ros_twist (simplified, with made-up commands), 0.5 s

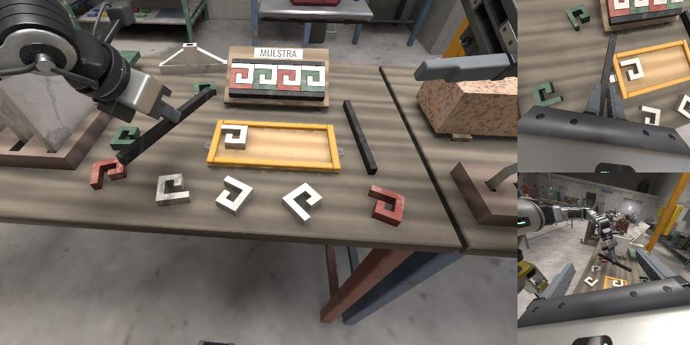R 416 -137 282, -11 99 -7, 91 13 40, 110. L 473 193 107, 51 -25 -82, -44 -90 0, 13. Base. Camera 117 6 379, 64 5 -76, 7 -100 0

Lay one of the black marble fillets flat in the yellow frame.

right_twist: {linear: {x: 0.000, y: 0.000, z: 0.000}, angular: {x: 0.00, y: 0.00, z: 0.00}}
right_gripper: {position: 0.110}
left_twist: {linear: {x: -0.005, y: -0.123, z: 0.001}, angular: {x: 0.00, y: -0.01, z: -0.72}}
left_gripper: {position: 0.000}
cmd_vel: {linear: {x: 0.000, y: 0.000}, angular: {z: 0.000}}
